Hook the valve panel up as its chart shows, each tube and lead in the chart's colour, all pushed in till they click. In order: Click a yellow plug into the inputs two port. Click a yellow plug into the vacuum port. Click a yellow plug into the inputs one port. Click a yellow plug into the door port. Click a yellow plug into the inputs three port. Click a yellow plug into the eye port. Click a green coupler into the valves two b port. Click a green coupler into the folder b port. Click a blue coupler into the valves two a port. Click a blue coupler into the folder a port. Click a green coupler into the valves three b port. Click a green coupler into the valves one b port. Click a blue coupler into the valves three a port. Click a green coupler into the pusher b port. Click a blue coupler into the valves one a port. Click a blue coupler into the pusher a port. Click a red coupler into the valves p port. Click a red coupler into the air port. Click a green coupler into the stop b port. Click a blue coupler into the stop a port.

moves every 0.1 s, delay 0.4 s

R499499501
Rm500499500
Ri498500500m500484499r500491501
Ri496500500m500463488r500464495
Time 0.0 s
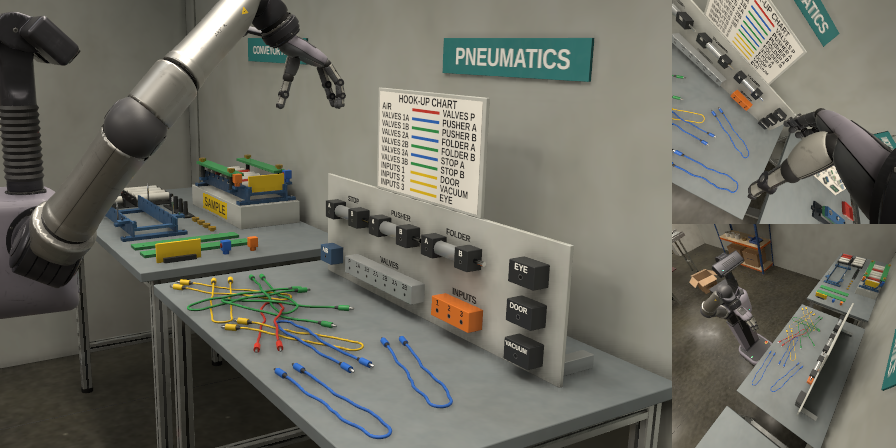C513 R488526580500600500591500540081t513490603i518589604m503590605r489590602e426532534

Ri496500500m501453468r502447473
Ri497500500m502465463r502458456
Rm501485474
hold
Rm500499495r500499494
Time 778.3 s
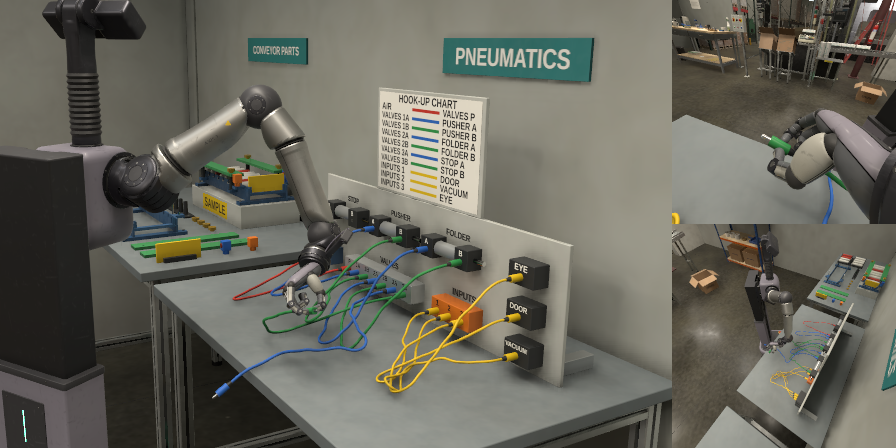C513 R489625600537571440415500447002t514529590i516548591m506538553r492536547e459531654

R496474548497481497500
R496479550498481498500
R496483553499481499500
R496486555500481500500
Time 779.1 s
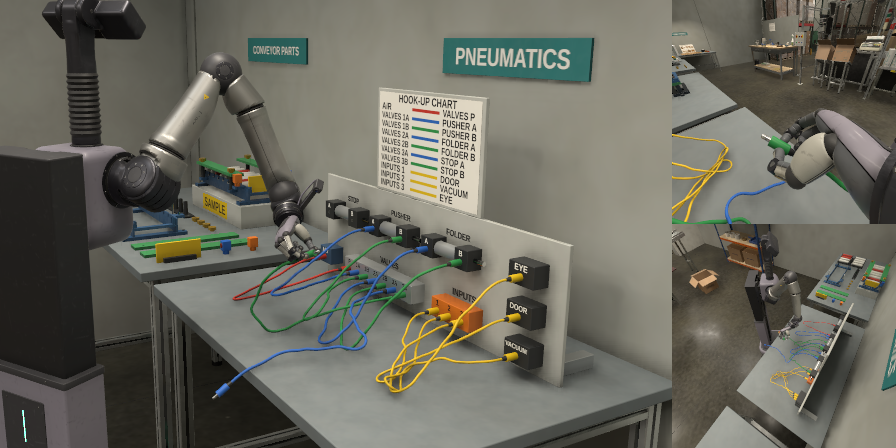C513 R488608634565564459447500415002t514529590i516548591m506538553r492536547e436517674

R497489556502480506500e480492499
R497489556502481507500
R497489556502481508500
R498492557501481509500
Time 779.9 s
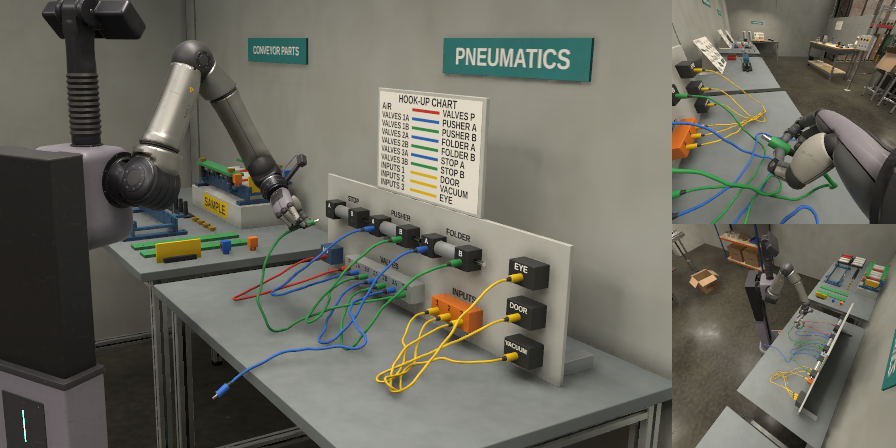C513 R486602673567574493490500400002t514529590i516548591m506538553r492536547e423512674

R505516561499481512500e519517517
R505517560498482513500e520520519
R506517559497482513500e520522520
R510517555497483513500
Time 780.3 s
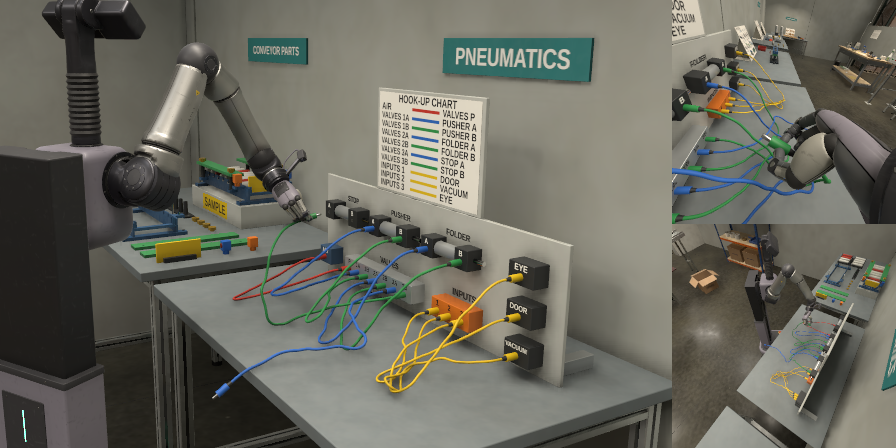C513 R488604694557582507513499401002t514529590i516548591m506538553r492536547e428515677

R515517549496484512500
R521514539497487509500
R524511529498490506500
R522506519499494503500
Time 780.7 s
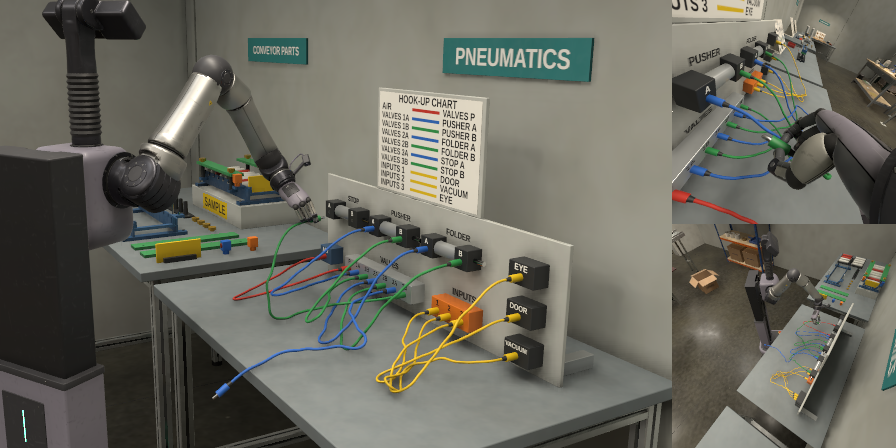C513 R489611715541590514533499406002t514529590i516548591m506538553r492536547e435522683

R516502511
R509500505
hold
hold
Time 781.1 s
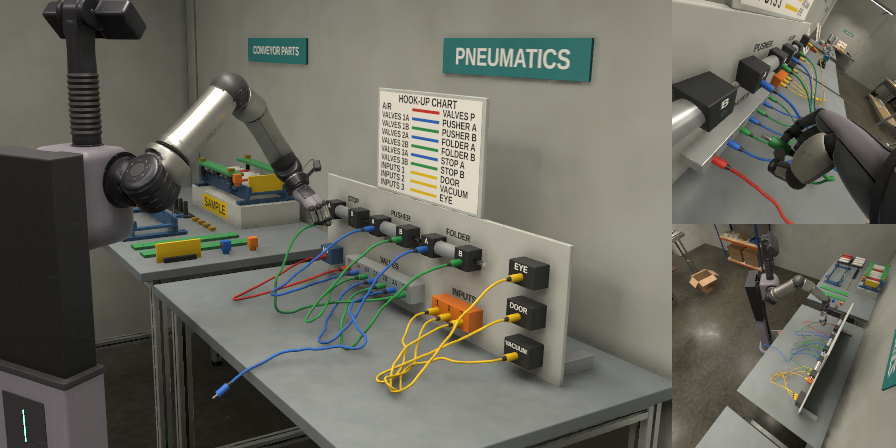C513 R497615726531594515545500411002t514529590i516548591m506538553r492536547e442531688

hold
hold
hold
hold
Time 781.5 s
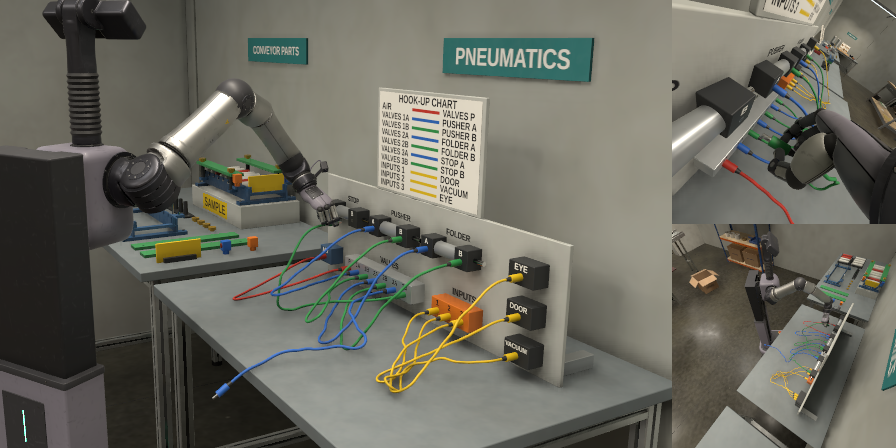C513 R500616727531594516546500411002t514529590i516548591m506538553r492536547e443533688

R497498500
hold
hold
R498499499
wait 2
R499499500
R501499501
R503499502
R504499502
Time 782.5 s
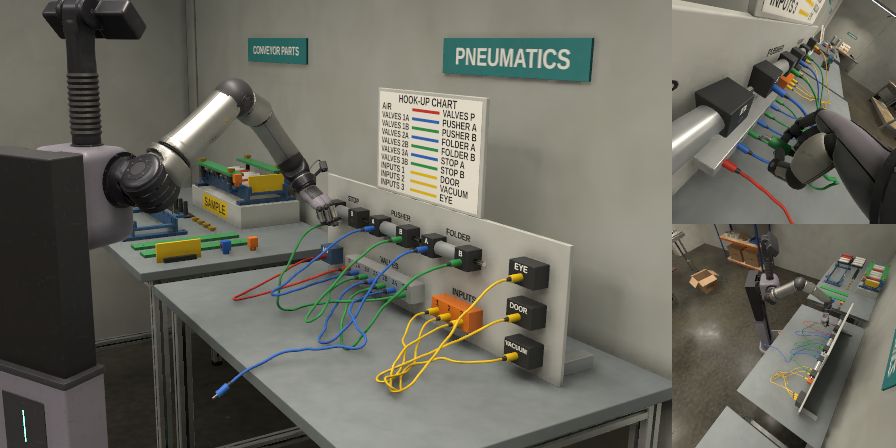C513 R499615727531594516546500411002t514529590i516548591m506538553r492536547e443532688

R504499502
R504499502
R504499502
R505499503
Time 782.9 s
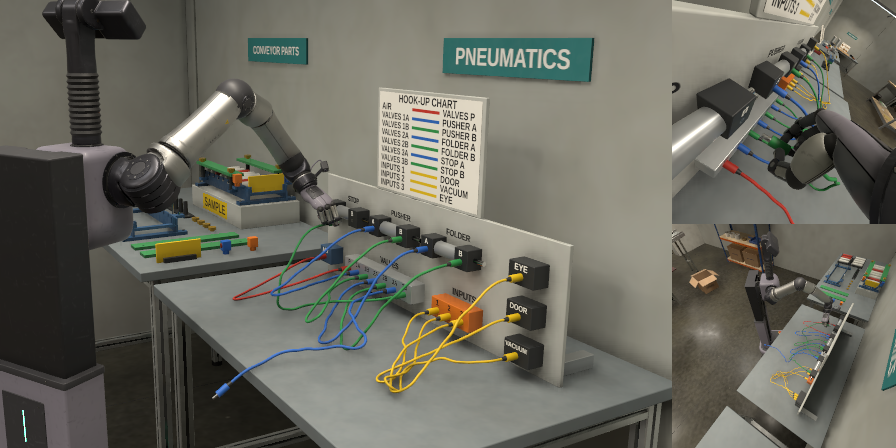C513 R500616728531594515546500411002t514529590i516548591m506538553r492536547e444533689

R505499503
R504499502
R504499502
R504499502
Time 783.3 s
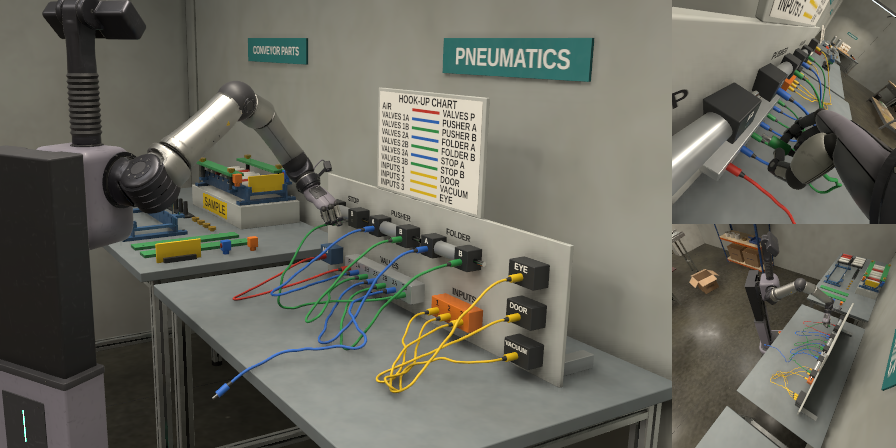C513 R503616729531594516546500411002t514529590i516548591m506538553r492536547e445534689

R504499503
R504499503
R504499503
R504498503
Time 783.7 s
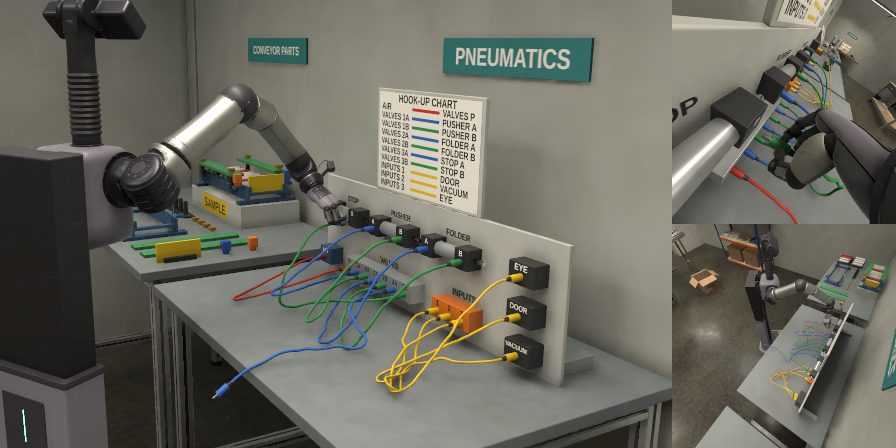C513 R504616729531594516546500411002t514529590i516548591m506538553r492536547e445536689

R504498503
R504499503
R503499503
R503499502
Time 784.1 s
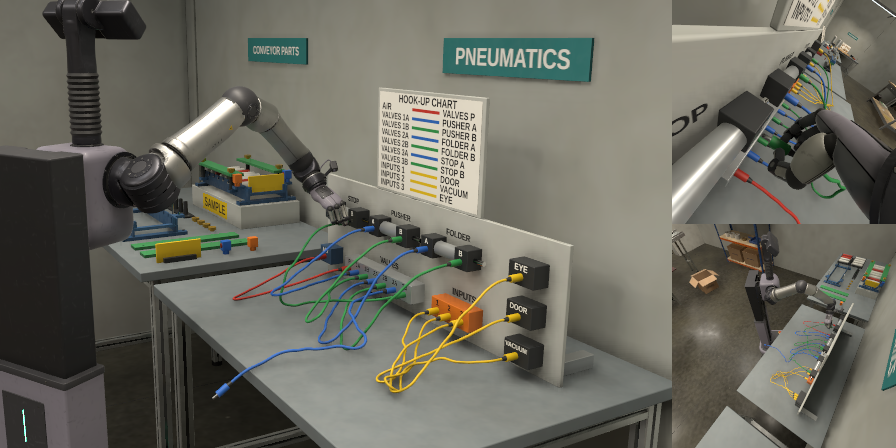C513 R506616731531594515546500411002t514529590i516548591m506538553r492536547e446537690

R503499503
R503499502t505522485
hold
hold
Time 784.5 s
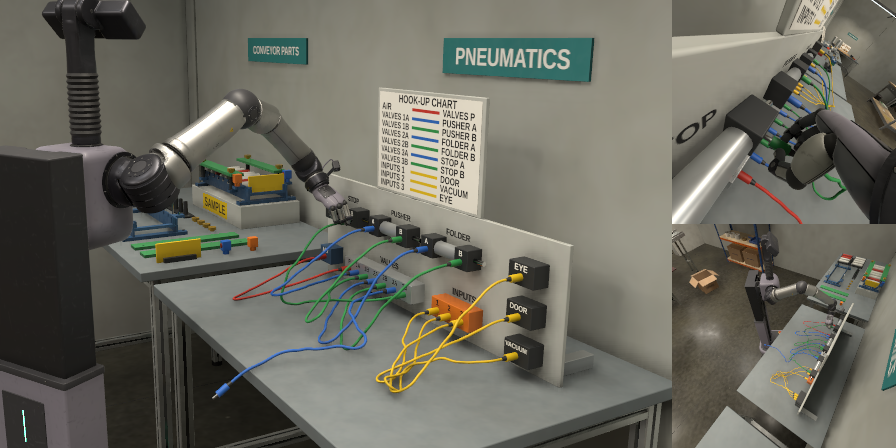C513 R508616731531594515546500411002t513529590i516548591m506538553r492536547e447539691

hold
hold
hold
hold
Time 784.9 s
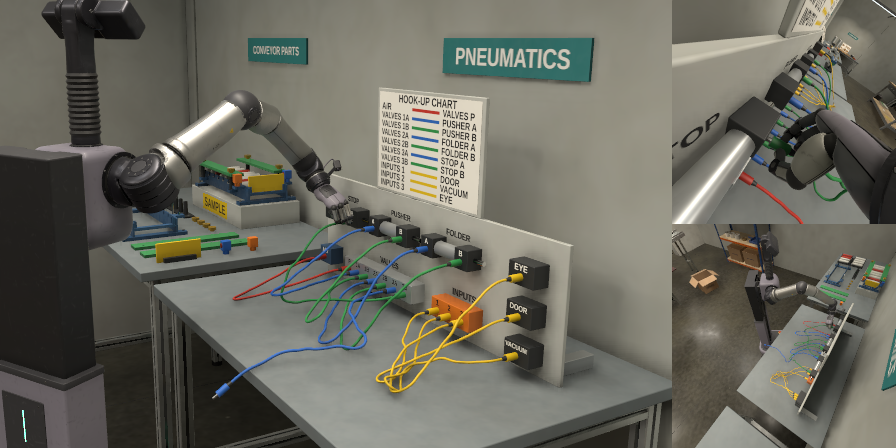C513 R508616732531594516546500411002t513529590i516548591m506538553r492536547e447539691

hold
R502499505
R503499508
R505499510
R506499511
R507500512500499500500
R507500512
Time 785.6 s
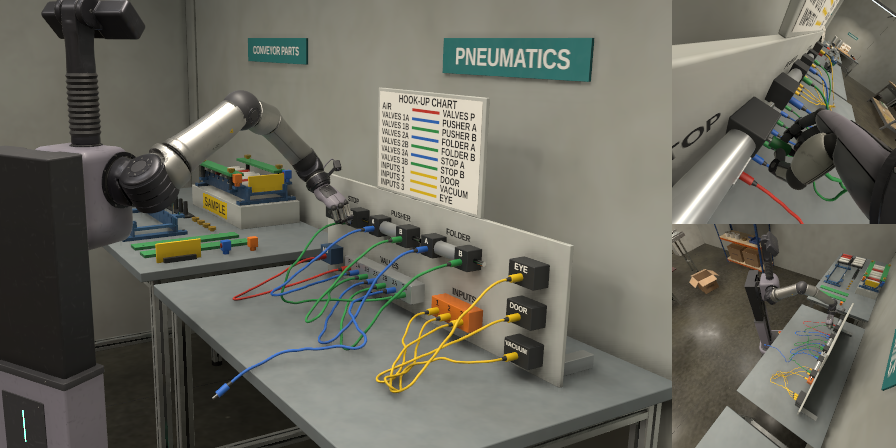C513 R508615732531594515545500411002t513529590i516548591m506538553r492536547e447540691

R506500511
R504500511
R504500511
hold
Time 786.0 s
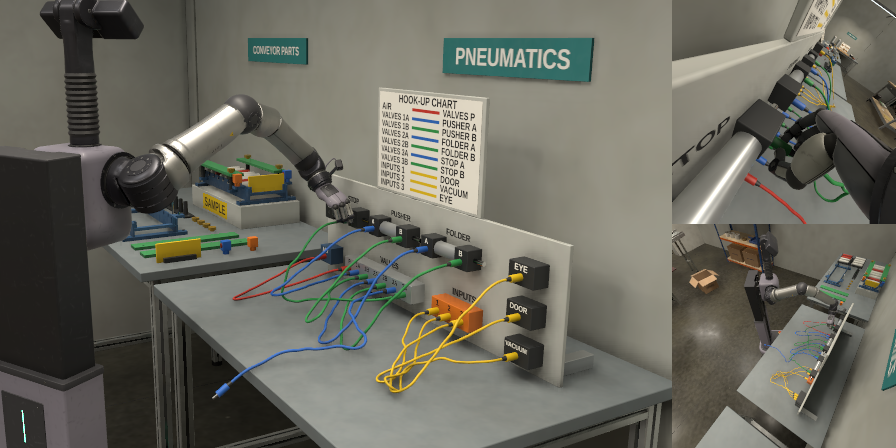C513 R509615733530594515545500411002t513530589i515549592m506538553r492536547e448543692

hold
R503500509t504516490i504481488
R502500508t501506497i501492497
R501500506t500499500i500499500
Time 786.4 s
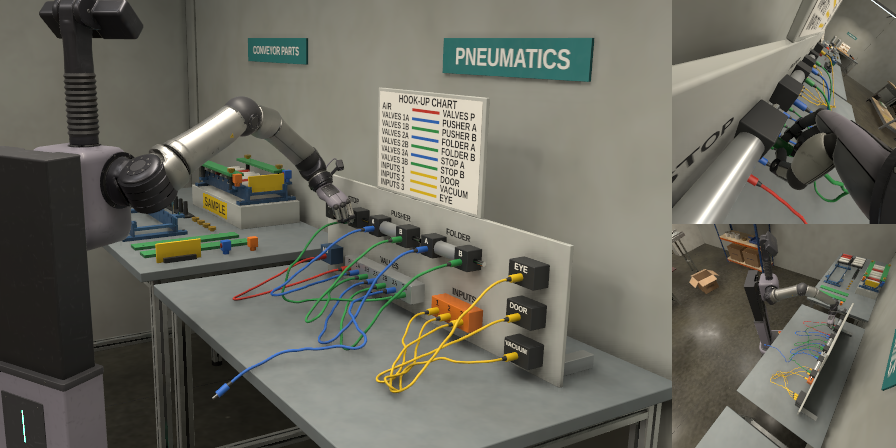C513 R510615734531594515545500411001t512530589i515550592m506538553r492536547e448543693

R500500504t501497500i500501500
R497500501t501496501i500501499
R494498497t500495501i500501499
R490496494t500491502i499506499m500499504r500499503e495489497
R488493492t501493501i499506498m500500505r500499504e493486496
